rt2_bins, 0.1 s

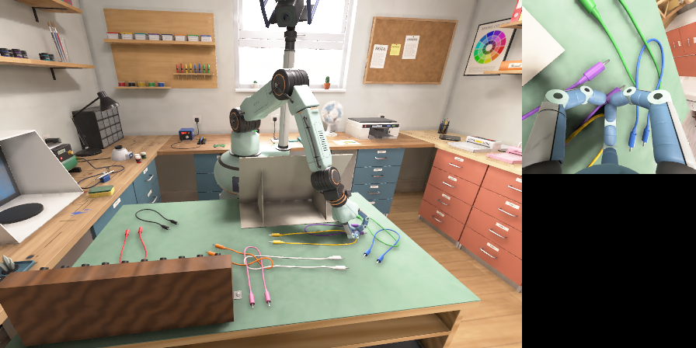R 485 369 826, 8 55 -83, 91 29 28, 8, tips 0 -13 132, 9 5 130, -8 8 133. Base. Camera 1141 -75 1339, -92 12 -38, 13 99 1

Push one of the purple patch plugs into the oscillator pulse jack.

0 128 128 128 128 128 128 255 128 129 127 127 127 127 129 127 127 128 128 128
